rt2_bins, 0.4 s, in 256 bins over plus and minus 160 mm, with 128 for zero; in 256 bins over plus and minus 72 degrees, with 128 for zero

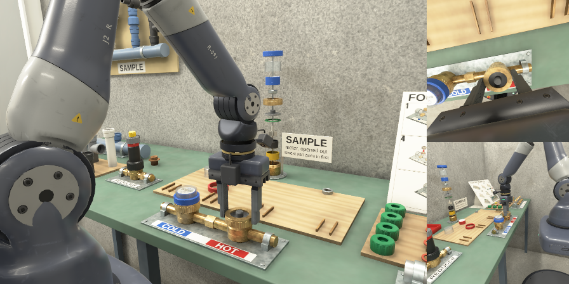R 395 -77 57, -1 0 -100, 10 -100 0, 58. Base. Camera -89 -372 340, 79 57 -23, 58 -81 -4

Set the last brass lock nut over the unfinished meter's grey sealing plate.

0 128 128 129 128 128 128 97 128 128 128
